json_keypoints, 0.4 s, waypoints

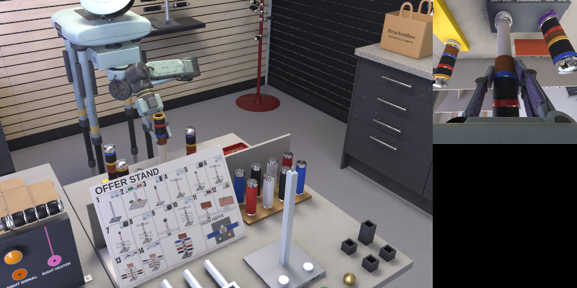R 812 -80 191, 62 3 -79, 0 100 3, 38. Base. Camera 2045 -603 918, -74 45 -50, 53 85 -1
{"arm": {"points": [738.0, -82.9, 285.7, 812.1, -108.6, 190.3, 811.9, -50.6, 192.2]}, "base": [0.0, 0.0, 0.000]}

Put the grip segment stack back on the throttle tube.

{"arm": {"points": [738.0, -83.0, 247.7, 811.9, -105.8, 152.3, 811.8, -53.7, 154.0]}, "base": [0.0, 0.1, 0.000]}
